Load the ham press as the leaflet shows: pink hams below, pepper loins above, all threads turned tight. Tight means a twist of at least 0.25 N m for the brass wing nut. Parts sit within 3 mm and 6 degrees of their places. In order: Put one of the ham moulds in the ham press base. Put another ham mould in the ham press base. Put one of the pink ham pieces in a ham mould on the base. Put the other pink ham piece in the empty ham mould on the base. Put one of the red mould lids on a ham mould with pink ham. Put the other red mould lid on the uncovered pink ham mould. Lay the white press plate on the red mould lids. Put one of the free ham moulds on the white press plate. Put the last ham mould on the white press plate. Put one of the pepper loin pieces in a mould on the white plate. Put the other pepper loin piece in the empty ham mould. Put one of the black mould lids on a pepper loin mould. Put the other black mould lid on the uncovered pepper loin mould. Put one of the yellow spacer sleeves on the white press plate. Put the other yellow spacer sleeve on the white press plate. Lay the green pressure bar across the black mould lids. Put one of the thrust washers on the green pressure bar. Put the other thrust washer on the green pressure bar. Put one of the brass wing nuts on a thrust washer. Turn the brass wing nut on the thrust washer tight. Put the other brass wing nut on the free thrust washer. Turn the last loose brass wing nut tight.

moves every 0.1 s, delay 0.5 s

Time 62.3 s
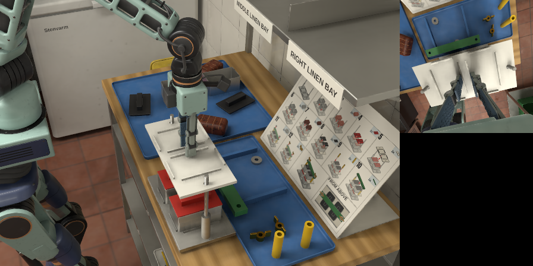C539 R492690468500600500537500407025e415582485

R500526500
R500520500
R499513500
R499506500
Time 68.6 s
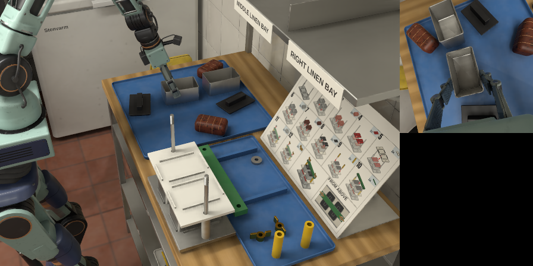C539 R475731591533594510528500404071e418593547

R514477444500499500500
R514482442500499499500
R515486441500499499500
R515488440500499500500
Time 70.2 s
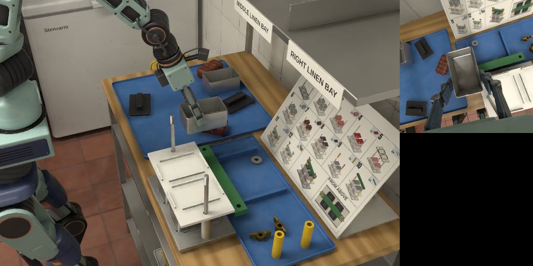C539 R497698508532594512534501406071e407577490

R485505446499500500500
R485506453499499500500
R489505466
R493502480
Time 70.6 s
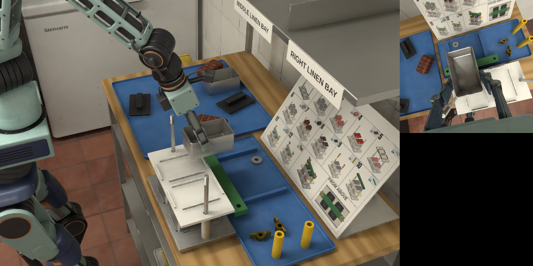C539 R498698480532594513536501407071e405580478

R497500492
R499500498
hold
hold
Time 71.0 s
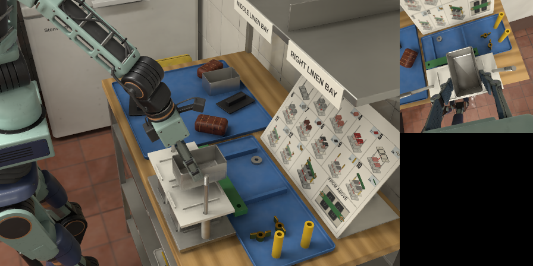C539 R491700458532594513537500407071e402582470

hold
hold
hold
R499507500
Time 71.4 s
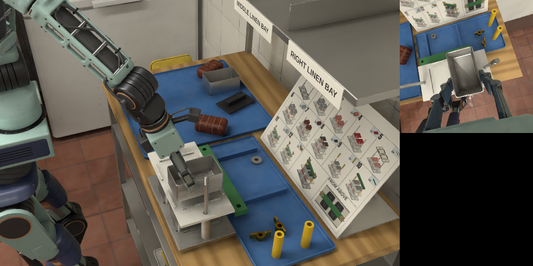C539 R490701454532594513537500407071e402582469

R499514499500500501500
R500515499
R501509500
R499504501
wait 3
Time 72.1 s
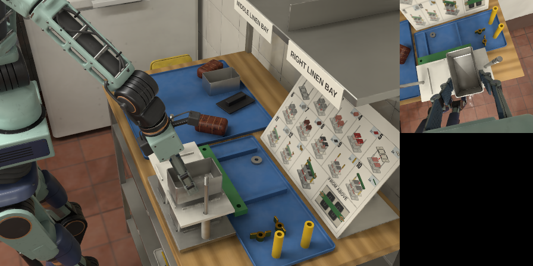C539 R490705454531594513537500407071e404584467

R500500500500500500510
R500500500500500500508
hold
hold
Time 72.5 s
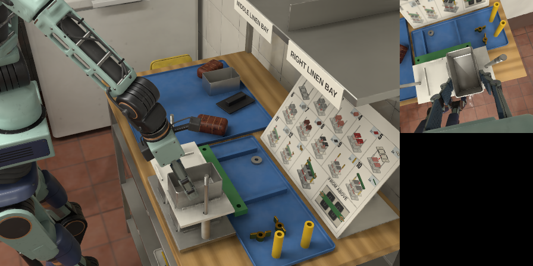C539 R490707454531594513537500407071e404585466

R500495500
R500485500
R502473506499497501500
R505464519499492502500
R512467534499487502500
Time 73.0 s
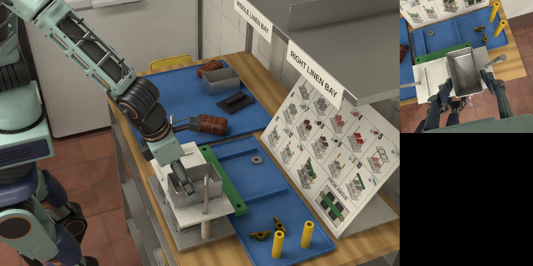C539 R490707454531594513537500407079e404585466

R521477546500483503500
R528489553500481503500
R528500556500481503500
R523506559501481502500e528513496
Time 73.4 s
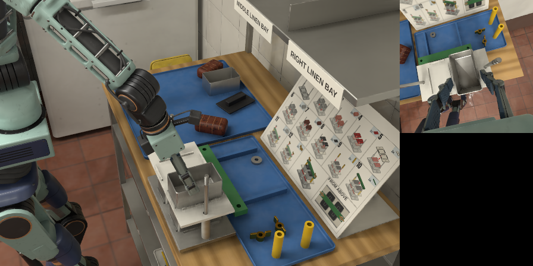C539 R491698456530594513540500408079e402581472

R517511560501480502500
R510514559502481501540
R506517562502481500540
R503518561503481500540
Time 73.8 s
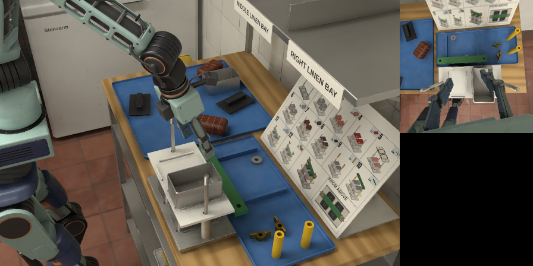C539 R500690477522596519562501422079e409583475

R501518560503481500535
R500519561504481500500
R499519560504481500500
R499519560504481500500
